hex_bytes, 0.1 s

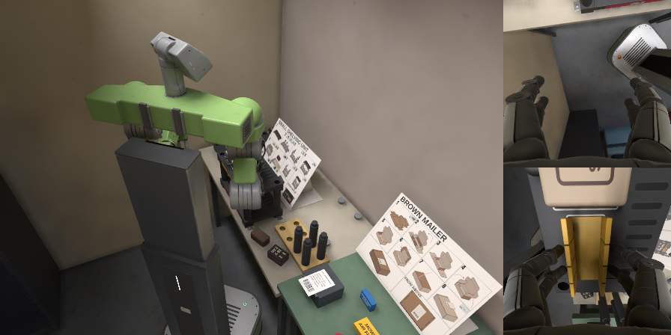R -40 1047 1293, 0 100 0, 91 0 40, 66, tips 19 -41 146, 18 41 146, -18 41 146, -18 -41 146. L -374 1022 1435, 0 100 0, 26 0 -96, 126, tips 19 72 147, 18 -72 147, -18 -72 147, -18 72 147. Base. Camera 2022, -2 62 78, 100 3 0

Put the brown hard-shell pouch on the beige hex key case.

7F08177678017FD81C77D80080080080080080080080080080080080086981F7F48008008AB2048007C080080084D80080084D8008007C0800800800800
